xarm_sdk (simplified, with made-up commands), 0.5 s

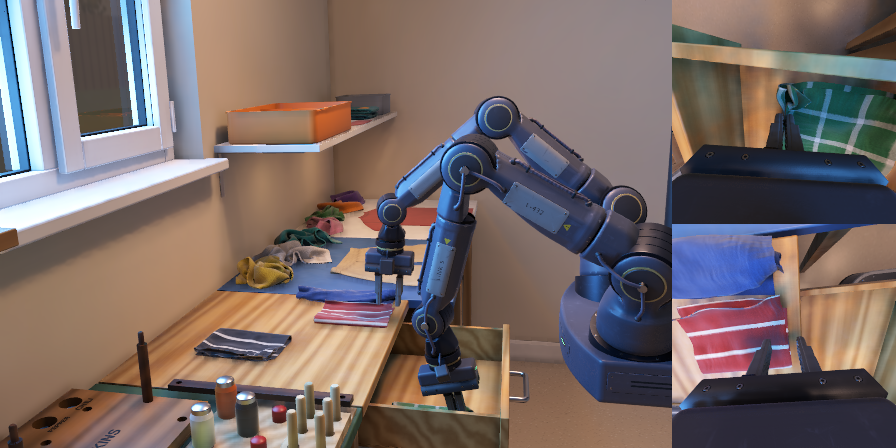R 565 -135 807, 5 0 -100, -100 1 -5, 36. L 373 146 663, -24 0 -97, 97 0 -24, 3. Base. Camera 290 1355 1353, 25 -94 -23, -97 -25 -4
right.set_servo_cartesian([564.7, -134.7, 807.2, -177.1, -0.1, -90.5])
right.set_gripper_position(276)
left.set_servo_cartesian([373.4, 146.4, 663.0, -166.3, 0.1, 90.2])
left.set_gripper_position(26)
base.move(0.0, 0.0, 0.0)

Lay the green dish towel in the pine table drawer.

right.set_servo_cartesian([564.7, -134.6, 807.3, -177.1, -0.1, -90.5])
left.set_servo_cartesian([369.3, 150.9, 663.0, -165.6, -0.2, 90.2])
left.set_gripper_position(35)
base.move(-0.1, 0.0, 0.0)
